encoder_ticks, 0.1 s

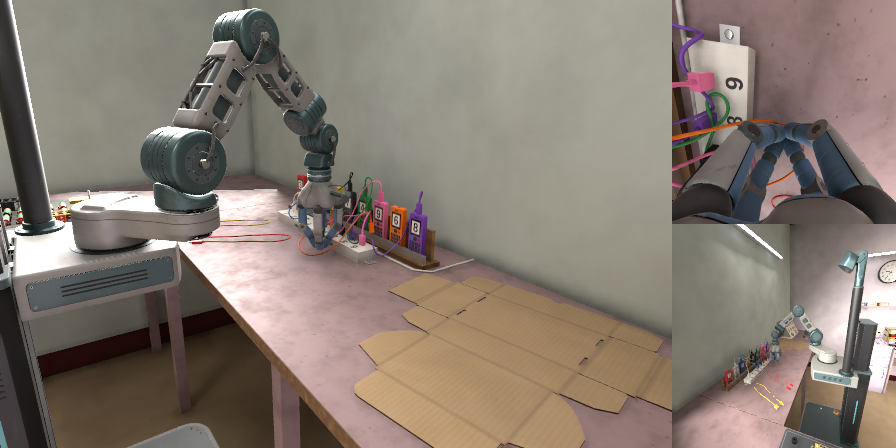R joints 46 -63 28 113 0 38 -126, 524 -18 39, 1 0 -100, -79 62 -1, 0, tips 0 -9 158, 12 0 159, 0 9 159, -12 0 160. Torso joints 579. Base. Camera -42 -921 416, 54 79 -30, 83 -56 1
2577,1332,2371,3339,2050,2476,618,0,0,-9,158,12,0,159,0,9,159,-12,0,160,579,0,0,2048

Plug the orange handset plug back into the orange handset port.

2576,1334,2373,3337,2049,2478,616,0,0,-5,155,4,0,155,0,2,155,-4,0,155,579,0,0,2048
